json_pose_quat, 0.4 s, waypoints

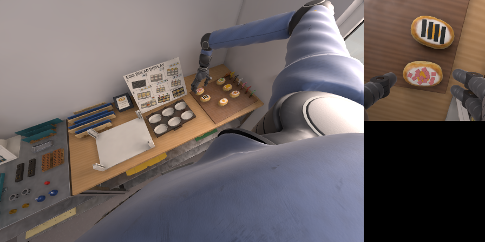R 689 -558 80, 0 1 -100, -11 99 1, 95, tips 0 -59 176, 15 58 178, -15 58 178. Base. Head -31 60. Camera 113 -44 856, 43 -25 -87, -51 -86 0
{"arm": {"position": [0.689, -0.558, 0.080], "rotation": [0.002, 0.055, -0.998, -0.003], "gripper": 0.095, "thumb": [0.000, -0.059, 0.176], "index": [0.015, 0.058, 0.178], "middle": [-0.015, 0.058, 0.178]}, "base": [0.000, 0.000, 0.000], "head": [-0.535, 1.049]}

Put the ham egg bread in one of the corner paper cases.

{"arm": {"position": [0.691, -0.560, 0.046], "rotation": [0.000, 0.056, -0.998, -0.001], "thumb": [0.000, -0.060, 0.176], "index": [0.015, 0.057, 0.178]}}
